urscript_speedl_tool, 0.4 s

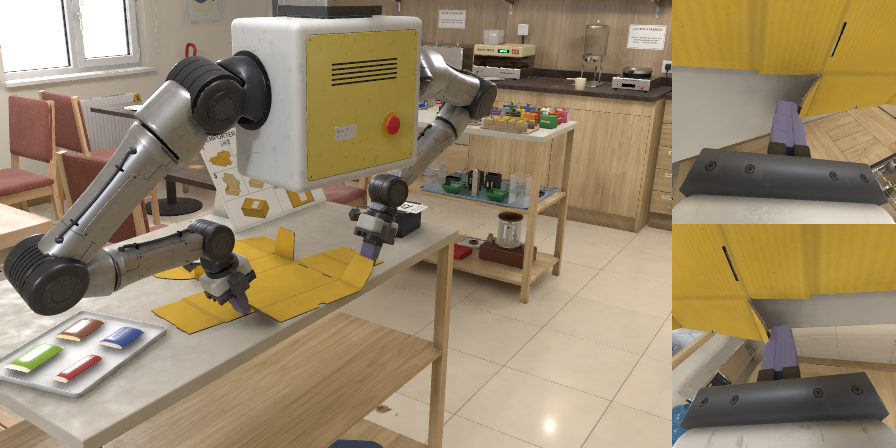R 78 619 1577, -28 92 -26, 67 39 64, 0. L -194 619 1317, 27 92 27, 67 -38 64, 0. Base. Camera 665, 0 32 95, 100 0 0

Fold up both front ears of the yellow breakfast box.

speedl(in_tool([0.000, -0.087, -0.005, -0.03, -0.01, 0.00]), a=5) # right
rq_move(252) # right
speedl(in_tool([0.000, 0.088, -0.005, 0.03, 0.00, 0.00]), a=5) # left
rq_move(255) # left
set_base([0.000, 0.000, 0.000])
